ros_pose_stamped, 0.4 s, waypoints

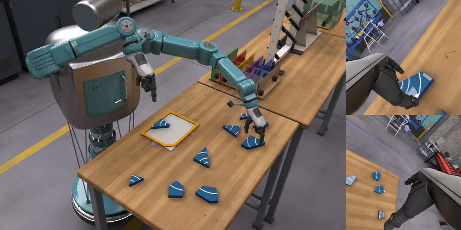R 485 16 372, 0 0 -100, 100 0 0, 72, tips 15 -12 123, 15 106 124, 6 44 75. L 620 485 48, 0 0 -100, -100 -7 0, 47, tips 15 -4 124, 15 -89 125, 6 -43 74. Base. Camera 1354 -453 1028, -66 44 -61, 54 84 3
right_pose: {position: {x: 0.4848, y: 0.0163, z: 0.3725}, orientation: {x: -0.707, y: -0.707, z: 0.001, w: 0.000}}
right_gripper: {position: 0.0720}
right_thumb: {thumb_x: 0.0151, thumb_y: -0.0123, thumb_z: 0.1230}
right_index: {index_x: 0.0155, index_y: 0.1055, index_z: 0.1238}
right_middle: {middle_x: 0.0061, middle_y: 0.0439, middle_z: 0.0746}
left_pose: {position: {x: 0.6197, y: 0.4849, z: 0.0476}, orientation: {x: -0.733, y: 0.681, z: -0.001, w: 0.002}}
left_gripper: {position: 0.0471}
left_thumb: {thumb_x: 0.0149, thumb_y: -0.0041, thumb_z: 0.1245}
left_index: {index_x: 0.0149, index_y: -0.0891, index_z: 0.1255}
left_middle: {middle_x: 0.0062, middle_y: -0.0432, middle_z: 0.0743}
base: {forward: 0.0000, left: 0.0000, turn_left: 0.000}

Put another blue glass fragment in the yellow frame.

right_pose: {position: {x: 0.4846, y: 0.0161, z: 0.3725}, orientation: {x: -0.707, y: -0.707, z: 0.001, w: 0.001}}
right_gripper: {position: 0.0718}
right_thumb: {thumb_x: 0.0150, thumb_y: -0.0120, thumb_z: 0.1231}
right_index: {index_x: 0.0157, index_y: 0.1056, index_z: 0.1242}
right_middle: {middle_x: 0.0062, middle_y: 0.0440, middle_z: 0.0738}
left_pose: {position: {x: 0.6199, y: 0.4841, z: 0.0212}, orientation: {x: -0.732, y: 0.681, z: 0.000, w: 0.002}}
left_gripper: {position: 0.0469}
left_index: {index_x: 0.0149, index_y: -0.0895, index_z: 0.1254}
left_middle: {middle_x: 0.0062, middle_y: -0.0432, middle_z: 0.0744}
